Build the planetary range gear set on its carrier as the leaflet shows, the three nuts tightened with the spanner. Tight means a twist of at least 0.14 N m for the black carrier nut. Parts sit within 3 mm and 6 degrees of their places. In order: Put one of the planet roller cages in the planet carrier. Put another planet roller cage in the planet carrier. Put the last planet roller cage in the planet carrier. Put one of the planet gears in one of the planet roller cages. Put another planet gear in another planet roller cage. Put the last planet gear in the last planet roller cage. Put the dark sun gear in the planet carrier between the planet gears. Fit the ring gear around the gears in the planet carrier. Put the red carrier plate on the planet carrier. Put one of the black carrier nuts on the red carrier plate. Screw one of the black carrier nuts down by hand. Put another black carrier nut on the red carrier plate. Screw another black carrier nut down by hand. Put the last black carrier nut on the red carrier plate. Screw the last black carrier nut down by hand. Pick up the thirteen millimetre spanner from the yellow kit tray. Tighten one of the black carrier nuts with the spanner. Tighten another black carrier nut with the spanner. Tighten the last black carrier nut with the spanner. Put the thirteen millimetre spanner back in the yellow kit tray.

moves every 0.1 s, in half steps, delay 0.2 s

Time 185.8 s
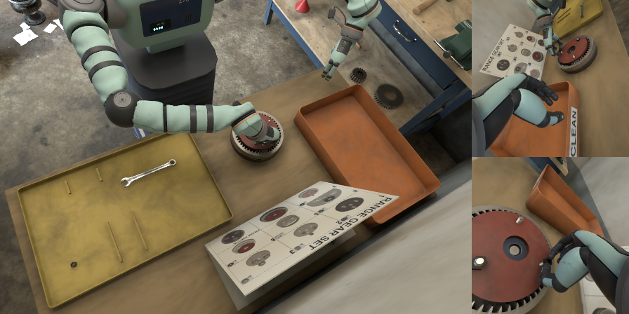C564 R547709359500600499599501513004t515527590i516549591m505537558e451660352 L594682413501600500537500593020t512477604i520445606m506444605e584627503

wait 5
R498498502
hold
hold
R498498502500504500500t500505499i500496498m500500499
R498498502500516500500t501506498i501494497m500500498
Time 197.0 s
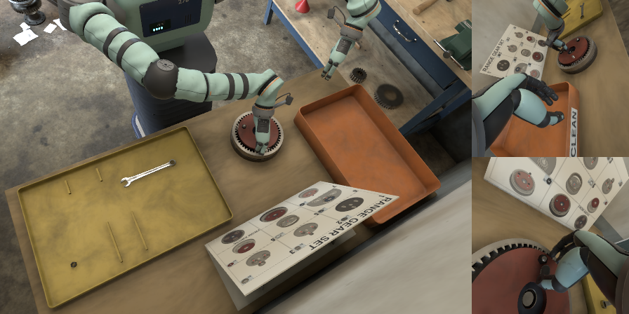C564 R545712358499600500495500400011t514522591i515555591m505536562e474651369 L594682413501600500537500593020t512477604i520445606m506444605e584627503

R508498528
R476498523
R453496508
R462496487i499500501
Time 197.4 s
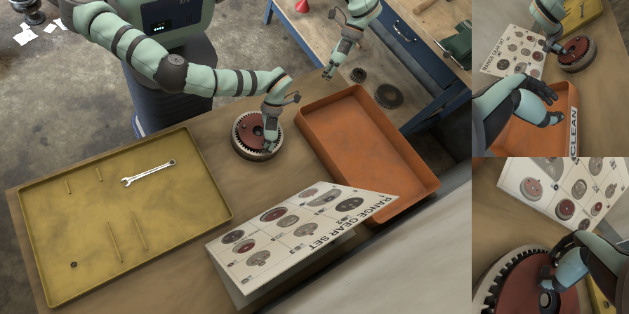C564 R548712362499600500495500400010t515524590i515556591m505536562e476651372 L595683413500600500537500593020t512477604i520445606m506444605e584627503

R485498474i499498500
R517498479
R538498494i500499500
R529498515
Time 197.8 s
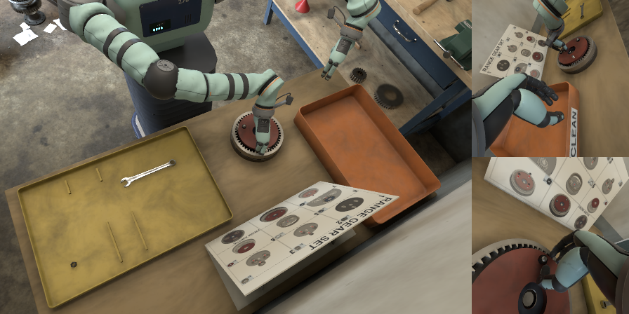C564 R545712358499600500495500400011t513522591i514556592m505536562e474651369 L594682413501600500537500593020t512477604i520445606m506444605e584627503

R508498528t502502499
R476496523
R455498508
R461498489i500498499
